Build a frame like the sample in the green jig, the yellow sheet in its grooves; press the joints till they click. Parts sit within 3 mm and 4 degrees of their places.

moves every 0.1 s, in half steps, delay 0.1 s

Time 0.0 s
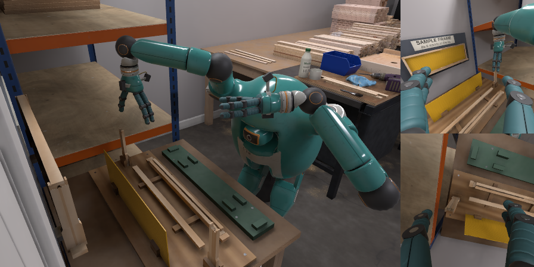C530 R444612481500600500580500440126t500425646i512574647m488574647e517568477 L519581429400507504506521598126t500575645i512426647m488426647e620627394

hold
R501492501e496508493 L501492501
R501472501499500501500e493516485 L503474503499500501500e510470504
R501454501e487512485 L503456506e516450507
R501448501499500501500e483506489 L502448504499500501500e516442510
R500454503e479506493 L501454501e516448512
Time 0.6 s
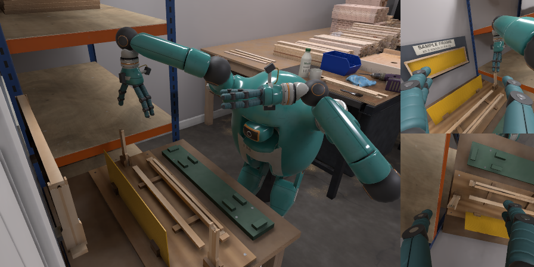C530 R444604482499600499580501440126t500425646i512574647m488574647e515570474 L519573430400506504506522597126t500575645i512426647m488426647e621621394

R499468499e479512496 L499468499e517460514
R497490497501500499500e480522498 L496488493503500497500e519476515
R496508496503500497500e484526496 L494504492e512494511
L496508496
hold
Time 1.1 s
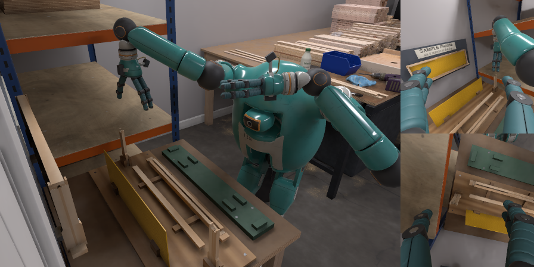C530 R444600481500600500580500440126t500425646i512574647m488574647e510574473 L518568429400508504506521598126t500575645i512426647m488426647e626612398

R501494501
hold
B500501499
B501504496
B501508491
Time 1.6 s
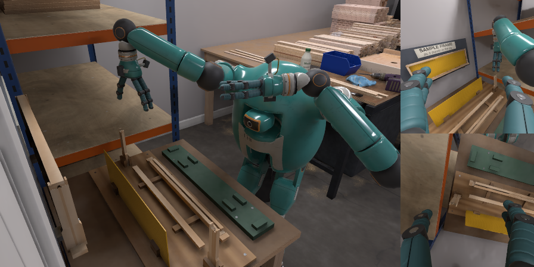C530 R444600482500600500580500440126t500425646i512574647m488574647e510575473 L518568429400508505506521597126t500575645i512426647m488426647e625612398

B502512485
B503517480
B503521476
B504524472
B505528469
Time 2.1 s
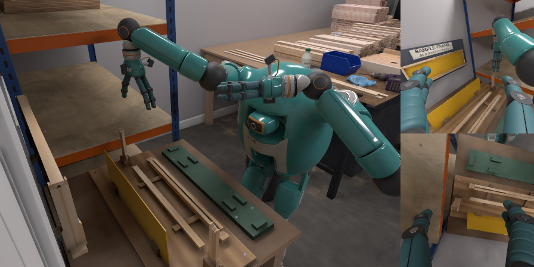C530 R447600485500600500576500435126t500425646i512574647m488574647e512575472 L518568428401508512513521597126t500575645i512426647m488426647e622612390

B505530465
B506533462
B506534460
B506536458
B507537457
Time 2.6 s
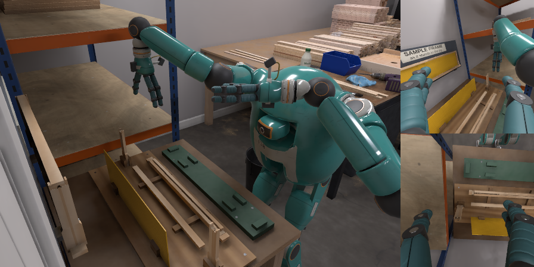C530 R454600491500600500566500425126t500425646i512574647m488574647e516575469 L516568424404508525527521594126t500575645i512426647m488426647e615612373

B507537457
B507536458
B507536458
B506535460
B506533462
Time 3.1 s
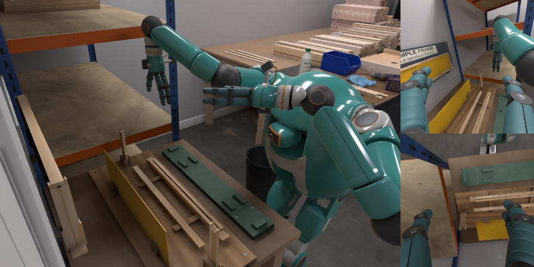C530 R463600497500600500552500415126t500425646i512574647m488574647e521575465 L513568421409508541542521588126t500575645i512426647m488426647e602612354

B505530465
B505527468
B504524472
B503521476
B503517480
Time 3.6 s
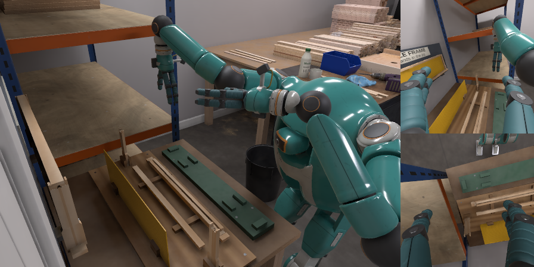C530 R471600500500600500541500409126t500425646i512574647m488574647e525575462 L511568418415508552552521583126t500575645i512426647m488426647e591612340

B502513485
B501508490
B501504495
hold
hold
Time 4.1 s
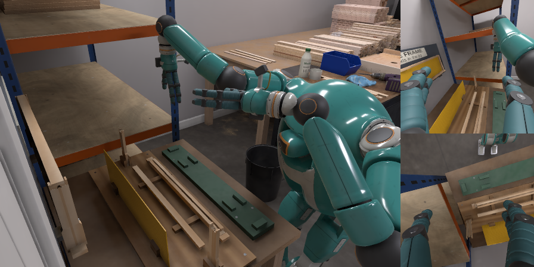C530 R474600501500600500538500407126t500425646i512574647m488574647e526575460 L510568418417508555556521580126t500575645i512426647m488426647e585612336

hold
hold
R501502499499506501500t500506500i500494500m500494500 L497510503497502494500t500494500i500506500m500506500
R504506496500512503500t500512500i500488500m500488500e513496490 L490520507494504489500t500488500i500512500m500512500
R508512494500522506500e522492483 L483534512490506485500t500488500i500512500m500512500
R513516493499530507500t500510499i500490499m500490499e529490478 L481546517485508478500t500490500i500511500m500511500
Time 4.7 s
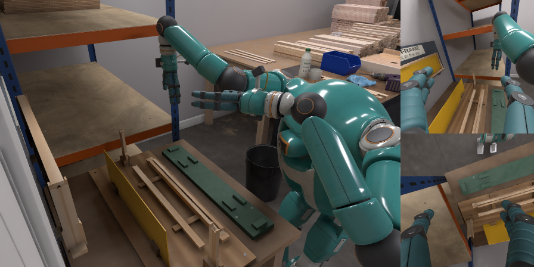C530 R474600501499600500534500406120t500431646i512568647m488568647e527574459 L509570419418512556558521579121t500570646i512432647m488432647e585611336

R513520490497538509500t500507500i500489500m500489500e538486475 L474560522482510469500t500493500i500511500m500511500
R514522488497544511500t500506500i500489500m500489500e545488471 L468570525479512464500t500495500i500511500m500511500
R517522488499546513500t500505500i500488500m500488500e549490469 L467576526478514462500t500495500i500511500m500511500
R517526488499546510500t500506500i500489500m500489500e540502472 L467578526477514461500t500494500i500511500m500511500
R515524487497546511500t500507500i500489500m500489500e536518471 L465574528478514462500t500493500i500511500m500511500
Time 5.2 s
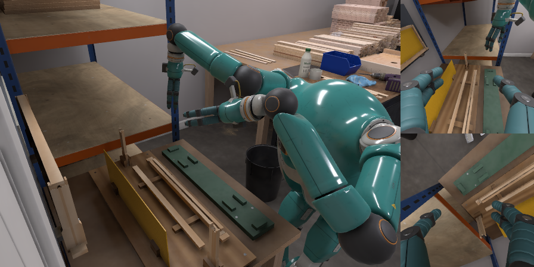C530 R478606498489599500497500400091t500443646i512551647m488551647e537571452 L502588425433544559571515569091t500557646i512449647m488449647e576606341

R515524487497546511500t500508500i500488500m500488500 L465572528477512464500t500492500i500511500m500511500
R515524487497546511500t500509500i500490500m500490500 L469564523480510469500t500491500i500510500m500510500
R515524487497546511500t500509500i500495500m500495500 L476554519484508473500t500491500i500505500m500505500
R518524487499548510500t500509500i500497500m500497500 L483538512488506480500t500491500i500504500m500504500
R515522487496546510500t500509500e535526478 L489522509493504487500t500491500
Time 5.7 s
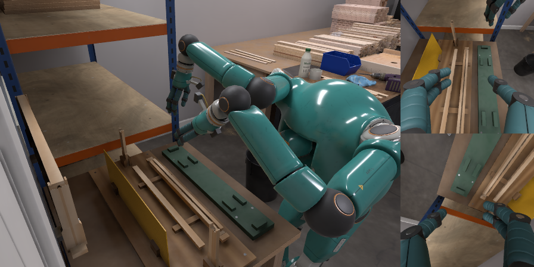C530 R482613495479598505455495411065t500454646i512537647m488537647e546579444 L494608431458573554581503559066t500546646i512463647m488463647e563602352

R514522488496546510500t500501500i500496500m500496500e551472488 L496512504t500499499i500504499m500504499
R511520488495546509500t500502500i500499500m500499500e564432494 Lt500499500i500501500m500501500
R508514489493544510500t500505499i500496499m500496499e555434500 Lt500495499i500504499m500504499
R507518490492544509500t500515497i500490498m500490498e538456503 Lt500484497i500510498m500510498e501498499
R505516491489546509500t500502500i500499500m500500499e524474504 Lt500499500i500499500m500499500
